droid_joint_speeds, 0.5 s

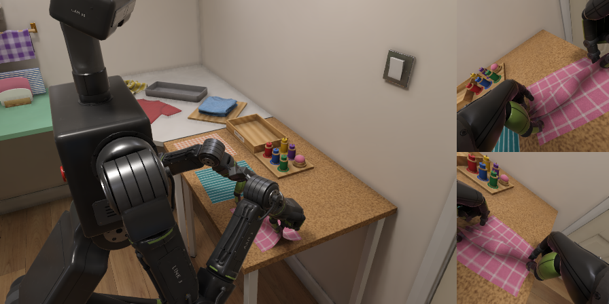R joints 6 14 -14 129 14 -93 21, 406 -146 49, -3 13 -99, 100 9 -2, 0, tips 15 38 124, 17 52 125, 6 45 63, -10 43 56, -22 42 51. L joints 17 13 -46 119 -1 -92 52, 401 18 18, -1 -14 -99, -100 1 1, 31, tips 15 -15 125, 15 -79 125, 6 -44 74, -10 -40 66, -21 -39 59. Torso joints 397. Base. Camera -23 -729 731, 36 77 -52, 90 -44 -1

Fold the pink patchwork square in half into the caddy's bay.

[0.00, 0.00, 0.00, 0.00, 0.00, 0.00, 0.00, 1.00, 0.000, 0.000, 0.000, 0.000, 0.000, 0.000, 0.000, 0.000, 0.000, 0.000, 0.000, 0.000, 0.000, 0.000, 0.000, -0.02, 0.00, -0.01, -0.03, -0.02, 0.05, 0.01, 0.67, 0.000, 0.000, 0.000, 0.000, 0.000, 0.000, 0.000, 0.000, 0.000, 0.000, 0.000, 0.000, 0.000, 0.000, 0.000, 0.000, 0.000, 0.000, 0.000]
